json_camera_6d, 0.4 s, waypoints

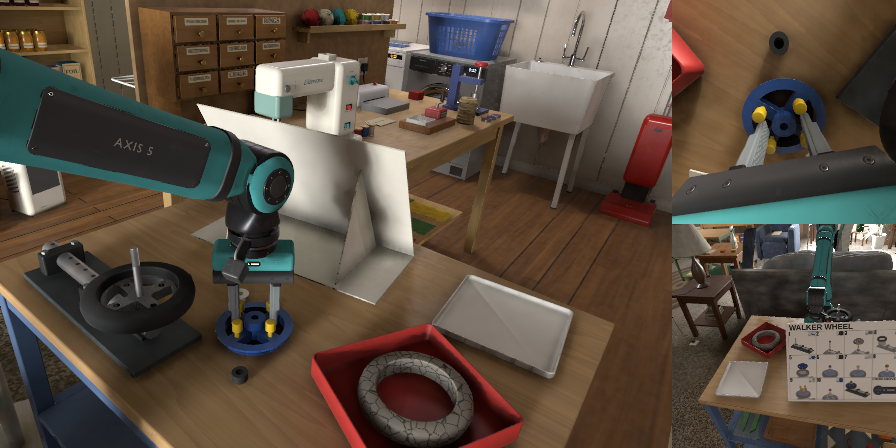R -122 138 717, -7 89 45, -99 -1 -13, 44. Camera 488, 7 -89 -45
{"arm": {"position": [-0.122, 0.138, 0.717], "rotation": [0.108, 0.454, -0.884, -0.992, -0.013, -0.128], "gripper": 0.044}}

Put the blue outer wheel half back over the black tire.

{"arm": {"position": [-0.122, 0.142, 0.719], "rotation": [0.108, 0.455, -0.884, -0.992, -0.012, -0.128], "gripper": 0.044}}
